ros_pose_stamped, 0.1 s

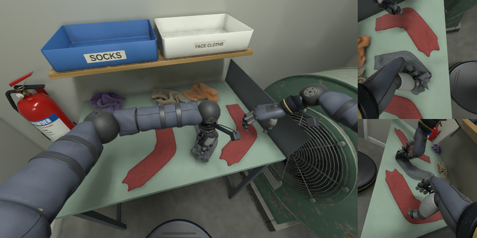R 508 -330 902, 0 0 -100, 23 97 0, 63, tips 15 8 124, 21 85 125, 4 86 125, -12 86 122, -28 88 109. L 428 -102 860, -34 33 -88, -63 62 47, 0, tips 17 -39 125, 23 -54 127, 5 -50 126, -13 -47 122, -27 -49 109. Base. Head 0 49. Camera 129 0 1400, 66 0 -75, 0 -100 0
right_pose: {position: {x: 0.5078, y: -0.3301, z: 0.9024}, orientation: {x: 0.114, y: 0.993, z: 0.001, w: 0.002}}
right_gripper: {position: 0.0626}
right_thumb: {thumb_x: 0.0152, thumb_y: 0.0080, thumb_z: 0.1243}
right_index: {index_x: 0.0212, index_y: 0.0854, index_z: 0.1252}
right_middle: {middle_x: 0.0039, middle_y: 0.0856, middle_z: 0.1251}
right_ring: {ring_x: -0.0122, ring_y: 0.0858, ring_z: 0.1219}
right_little: {little_x: -0.0278, little_y: 0.0878, little_z: 0.1095}
left_pose: {position: {x: 0.4281, y: -0.1015, z: 0.8599}, orientation: {x: 0.378, y: -0.894, z: -0.222, w: 0.094}}
left_gripper: {position: 0.0000}
left_thumb: {thumb_x: 0.0169, thumb_y: -0.0394, thumb_z: 0.1253}
left_index: {index_x: 0.0225, index_y: -0.0542, index_z: 0.1268}
left_middle: {middle_x: 0.0052, middle_y: -0.0496, middle_z: 0.1261}
left_ring: {ring_x: -0.0127, ring_y: -0.0474, ring_z: 0.1220}
left_little: {little_x: -0.0271, little_y: -0.0490, little_z: 0.1094}
base: {forward: 0.0000, left: 0.0000, turn_left: 0.000}
head: {pan: 0.000, tilt: 0.849}

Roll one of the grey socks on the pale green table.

right_pose: {position: {x: 0.5204, y: -0.3102, z: 0.9022}, orientation: {x: 0.096, y: 0.995, z: 0.001, w: 0.002}}
right_thumb: {thumb_x: 0.0153, thumb_y: 0.0073, thumb_z: 0.1247}
right_index: {index_x: 0.0213, index_y: 0.0861, index_z: 0.1249}
right_middle: {middle_x: 0.0035, middle_y: 0.0856, middle_z: 0.1253}
right_ring: {ring_x: -0.0121, ring_y: 0.0864, ring_z: 0.1218}
right_little: {little_x: -0.0277, little_y: 0.0880, little_z: 0.1094}
left_pose: {position: {x: 0.4320, y: -0.0843, z: 0.8603}, orientation: {x: 0.393, y: -0.887, z: -0.221, w: 0.098}}
left_thumb: {thumb_x: 0.0202, thumb_y: -0.0796, thumb_z: 0.1031}
left_index: {index_x: 0.0184, index_y: -0.0283, index_z: 0.1145}
left_middle: {middle_x: 0.0048, middle_y: -0.0385, middle_z: 0.1198}
left_little: {little_x: -0.0275, little_y: -0.0498, little_z: 0.1094}
base: {forward: 0.0000, left: 0.0000, turn_left: -0.031}
head: {pan: 0.002, tilt: 0.846}
